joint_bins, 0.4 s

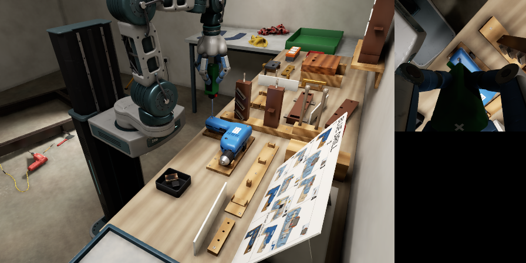R joints 11 -91 -14 117 -3 77 77, 260 226 243, -1 1 -100, 99 10 -1, 34, tips 0 -27 156, 26 0 156, 0 26 157, -27 0 156. Torso joints 575. Base. Camera 802 -539 624, -53 65 -55, 79 61 -3

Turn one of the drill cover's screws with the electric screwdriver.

128 128 128 129 128 128 128 31 128 128 128 128 128 128 128 128 128 128 128 128 128 128 128 128
